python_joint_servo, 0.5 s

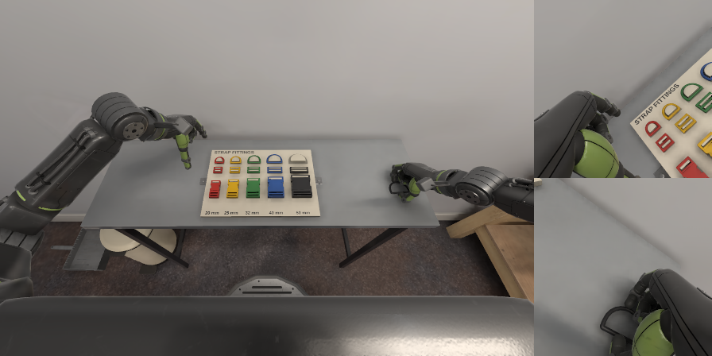R joints 67 84 -102 105 57 -20 40, 420 -397 -4, 0 14 -99, 100 7 1, 23, tips 16 19 106, 17 71 108, 6 44 74, -10 40 66, -21 39 59. L joints 38 49 -36 118 49 -79 36, 472 193 120, -3 -11 -99, -97 23 1, 66, tips 15 8 124, 15 -103 124, 6 -43 74, -10 -40 65, -22 -40 58. Torso joints 416. Base. Head 0 57. Camera 90 -1 571, 54 0 -84, 0 -100 0
right.servo_j([1.167, 1.464, -1.782, 1.831, 1.002, -0.349, 0.694])
right.gripper.move(0.023)
right.move_thumb(0.016, 0.019, 0.106)
right.move_index(0.017, 0.071, 0.108)
right.move_middle(0.006, 0.044, 0.074)
right.move_ring(-0.010, 0.040, 0.066)
right.move_little(-0.021, 0.039, 0.059)
left.servo_j([0.656, 0.847, -0.627, 2.068, 0.852, -1.371, 0.629])
left.gripper.move(0.066)
left.move_thumb(0.015, 0.008, 0.124)
left.move_index(0.015, -0.103, 0.124)
left.move_middle(0.006, -0.043, 0.074)
left.move_ring(-0.010, -0.040, 0.065)
left.move_little(-0.022, -0.040, 0.058)
torso.move(0.416)
base.move(0.000, 0.000, 0.000)
head.move(-0.001, 1.002)

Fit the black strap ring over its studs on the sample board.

right.servo_j([1.165, 1.463, -1.782, 1.829, 1.001, -0.344, 0.694])
right.gripper.move(0.007)
right.move_thumb(0.016, 0.024, 0.106)
right.move_index(0.017, 0.066, 0.107)
right.move_middle(0.006, 0.044, 0.068)
right.move_ring(-0.010, 0.040, 0.060)
right.move_little(-0.020, 0.040, 0.056)
left.servo_j([0.272, 1.437, -0.393, 2.075, 1.413, -0.889, 0.021])
left.gripper.move(0.071)
left.move_thumb(0.015, 0.012, 0.123)
left.move_index(0.015, -0.106, 0.124)
left.move_little(-0.021, -0.040, 0.059)
